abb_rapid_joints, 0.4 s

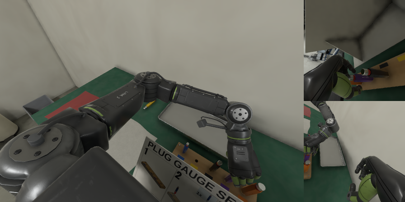R joints 121 84 -102 104 121 -66 -32, 433 -342 305, 11 13 -98, 63 76 18, 17, tips 17 24 106, 17 69 107, 6 43 74, -10 40 66, -22 39 59. L joints 77 12 -89 90 117 -65 -100, 345 -116 104, 10 -39 -92, 94 34 -4, 23, tips 14 -20 124, 15 -73 125, 7 -43 73, -10 -41 64, -22 -40 58. Torso joints 464. Base. Camera 87 45 583, 55 41 -72, 60 -80 0
T_ROB_R: MoveAbsJ [120.5,84.5,-102.3,104.0,121.0,-65.6,-31.9], vmax, fine, tool0;
T_ROB_R: g_MoveTo 16.8;
T_ROB_R: Set_thumb [16.9,24.5,106.3];
T_ROB_R: Set_index [17.2,69.1,107.4];
T_ROB_R: Set_middle [6.1,43.3,74.3];
T_ROB_R: Set_ring [-9.7,40.0,65.8];
T_ROB_R: Set_little [-21.5,39.4,59.3];
T_ROB_L: MoveAbsJ [76.5,12.1,-89.0,89.9,116.9,-64.9,-99.6], vmax, fine, tool0;
T_ROB_L: g_MoveTo 23.0;
T_ROB_L: Set_thumb [14.4,-20.4,124.3];
T_ROB_L: Set_index [14.8,-73.3,125.4];
T_ROB_L: Set_middle [6.7,-43.4,73.3];
T_ROB_L: Set_ring [-9.9,-41.0,64.2];
T_ROB_L: Set_little [-21.9,-39.7,58.1];
Set_torso [463.6];
Set_base [0.0,0.0,0.0];

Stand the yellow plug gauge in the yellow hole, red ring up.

T_ROB_R: Set_index [17.0,70.0,106.9];
T_ROB_R: Set_middle [6.1,43.3,74.4];
T_ROB_R: Set_ring [-9.7,39.9,65.8];
T_ROB_R: Set_little [-21.7,39.4,58.7];
T_ROB_L: MoveAbsJ [79.0,12.9,-86.7,92.0,118.2,-66.7,-96.9], vmax, fine, tool0;
T_ROB_L: g_MoveTo 23.1;
T_ROB_L: Set_thumb [14.7,-19.4,124.4];
T_ROB_L: Set_index [14.8,-73.2,125.4];
T_ROB_L: Set_middle [5.7,-43.4,74.2];
T_ROB_L: Set_ring [-9.9,-39.9,65.6];
T_ROB_L: Set_little [-20.8,-39.6,59.3];
Set_base [-0.1,-0.1,0.0];
